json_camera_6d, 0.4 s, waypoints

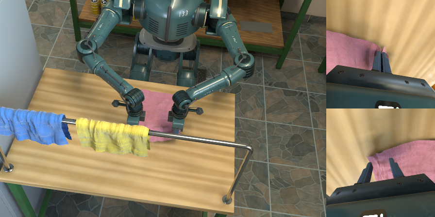R -126 85 1660, -7 62 79, 11 -78 62, 48. L 59 99 1664, -7 64 77, -11 76 -64, 2. Base. Camera 2210, 7 -61 -79
{"right": {"position": [-0.126, 0.085, 1.660], "rotation": [-0.992, -0.125, 0.011, 0.105, -0.778, 0.619], "gripper": 0.048}, "left": {"position": [0.059, 0.099, 1.664], "rotation": [0.991, 0.134, -0.018, -0.114, 0.757, -0.644], "gripper": 0.002}, "base": [0.000, 0.000, 0.000]}

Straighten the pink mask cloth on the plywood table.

{"right": {"position": [-0.125, 0.099, 1.671], "rotation": [-0.992, -0.122, 0.015, 0.105, -0.779, 0.619], "gripper": 0.048}, "left": {"position": [0.058, 0.099, 1.664], "rotation": [0.991, 0.134, -0.018, -0.114, 0.757, -0.644], "gripper": 0.005}, "base": [0.000, 0.000, 0.000]}
